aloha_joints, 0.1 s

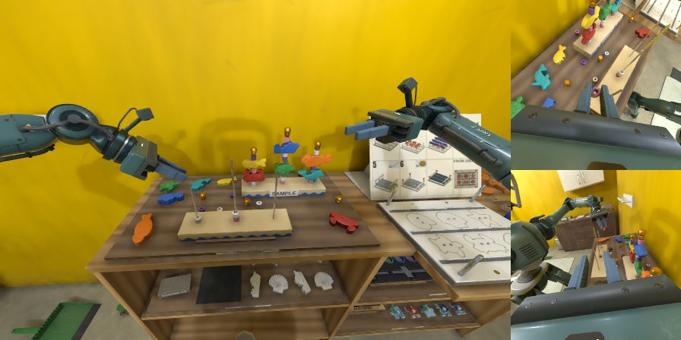R joints 88 54 -70 58 -19 97 -77, 511 -270 272, -14 98 -16, 99 14 1, 27. L joints 125 59 -119 105 -47 48 -36, 496 167 174, 28 -66 -70, -92 -39 0, 16. Torso joints 278. Base. Camera 119 -5 409, 86 -4 -52, -5 -100 0
[2.182, 1.028, -2.074, 1.825, -0.829, 0.841, -0.636, 0.15, 1.532, 0.938, -1.219, 1.015, -0.323, 1.701, -1.341, 0.25, 0.278, 0.000, 0.000, 0.000]

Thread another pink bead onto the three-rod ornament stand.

[2.350, 0.959, -2.112, 1.860, -0.884, 0.817, -0.357, 0.12, 1.531, 0.939, -1.220, 1.016, -0.323, 1.700, -1.342, 0.25, 0.279, 0.000, 0.000, 0.000]
